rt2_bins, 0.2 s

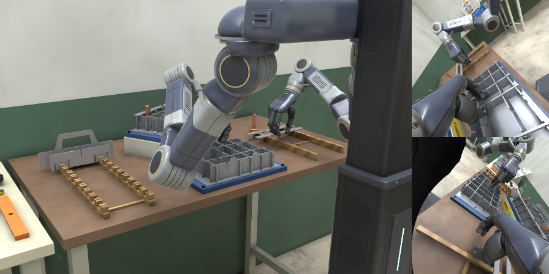R 457 -273 76, -1 0 -100, 1 100 0, 32, tips 15 23 125, 23 70 125, 6 70 125, -10 40 67, -22 39 60. L 424 31 107, 2 -6 -100, -3 100 -6, 16, tips 15 -31 124, 23 -63 125, 7 -63 125, -10 -41 63, -20 -35 61. Base. Camera -590 766 505, 79 -54 -30, -56 -83 0

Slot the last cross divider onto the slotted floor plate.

0 128 128 128 128 128 128 169 128 128 128 128 128 128 128 128 128 128 128 128 128 128 128 142 150 132 124 124 154 207 127 128 128 128 128 128 128 128 128 128 128 129 128 127 127 128 128 128
